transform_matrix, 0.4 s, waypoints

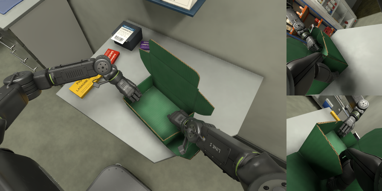R 501 -83 24, 16 -3 -99, 20 98 1, 15, tips 14 19 91, 14 57 92, 5 36 60, -8 34 52, -18 33 48. L 491 152 23, 19 -9 -98, 14 99 -6, 8, tips 14 -40 102, 18 -57 104, 3 -63 103, -11 -62 102, -23 -71 93. Base. Camera 267 -164 751, 32 34 -89, 61 -79 -8
right matrix: -0.966 0.203 0.160 0.501 0.201 0.979 -0.028 -0.083 -0.162 0.005 -0.987 0.024; gripper: 0.015; thumb: 0.014 0.019 0.091; index: 0.014 0.057 0.092; middle: 0.005 0.036 0.060; ring: -0.008 0.034 0.052; little: -0.018 0.033 0.048
left matrix: -0.972 0.137 0.191 0.491 0.122 0.989 -0.088 0.152 -0.200 -0.062 -0.978 0.023; gripper: 0.008; thumb: 0.014 -0.040 0.102; index: 0.018 -0.057 0.104; middle: 0.003 -0.063 0.103; ring: -0.011 -0.062 0.102; little: -0.023 -0.071 0.093
base: 0.000 0.000 0.000

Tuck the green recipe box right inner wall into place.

right matrix: -0.978 0.151 0.147 0.497 0.174 0.971 0.161 -0.099 -0.119 0.183 -0.976 0.098; gripper: 0.011; thumb: 0.015 0.017 0.090; index: 0.014 0.059 0.092; middle: 0.005 0.037 0.063; ring: -0.008 0.034 0.056; little: -0.018 0.032 0.050
left matrix: -0.970 0.145 0.193 0.491 0.125 0.986 -0.113 0.151 -0.207 -0.085 -0.975 0.022; gripper: 0.000; thumb: 0.018 -0.072 0.083; index: 0.017 -0.039 0.098; middle: 0.003 -0.059 0.103; ring: -0.011 -0.056 0.101; little: -0.023 -0.073 0.093
